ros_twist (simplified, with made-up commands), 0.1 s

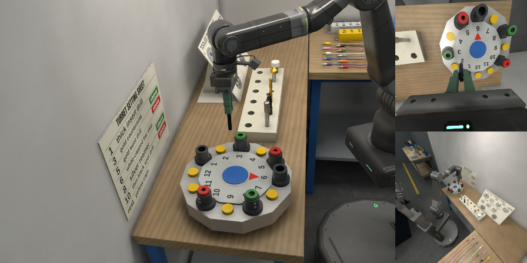R 624 -10 259, 4 12 -99, 38 92 13, 11. Base. Camera 781 919 895, -5 -80 -60, -98 16 -13

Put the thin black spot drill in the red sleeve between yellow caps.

twist: {linear: {x: 0.138, y: 0.201, z: -0.020}, angular: {x: 0.02, y: -0.04, z: 0.00}}
gripper: {position: 0.000}
cmd_vel: {linear: {x: 0.000, y: 0.000}, angular: {z: 0.00}}
